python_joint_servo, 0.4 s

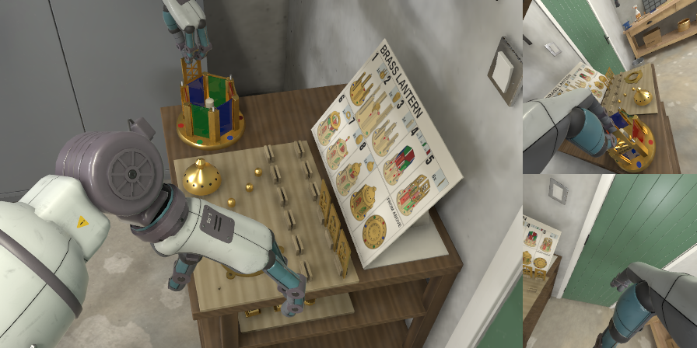R joints 79 97 -53 132 68 -81 64, 491 -488 429, 0 -1 -100, 90 -44 0, 119, tips 21 -14 152, 30 130 154, 6 130 155. L joints 111 68 -118 108 114 -33 -42, 615 278 193, 4 -6 -100, -44 90 -7, 0, tips 21 -47 152, 30 -64 154, 6 -66 154. Torso joints 542. Base. Camera 382 -878 1109, 22 62 -75, 95 -32 2
right.servo_j([1.382, 1.689, -0.934, 2.310, 1.178, -1.416, 1.111])
right.gripper.move(0.119)
right.move_thumb(0.021, -0.014, 0.152)
right.move_index(0.030, 0.130, 0.154)
right.move_middle(0.006, 0.130, 0.155)
left.servo_j([1.936, 1.184, -2.068, 1.887, 1.986, -0.582, -0.738])
left.gripper.move(0.000)
left.move_thumb(0.021, -0.047, 0.152)
left.move_index(0.030, -0.064, 0.154)
left.move_middle(0.006, -0.066, 0.154)
torso.move(0.542)
base.move(0.000, 0.000, 0.000)

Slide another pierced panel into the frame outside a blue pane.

right.servo_j([1.382, 1.689, -0.934, 2.310, 1.178, -1.415, 1.112])
left.servo_j([1.857, 1.147, -2.078, 1.827, 2.045, -0.534, -0.822])
left.move_thumb(0.024, -0.068, 0.144)
left.move_index(0.029, -0.050, 0.148)
left.move_middle(0.006, -0.059, 0.151)
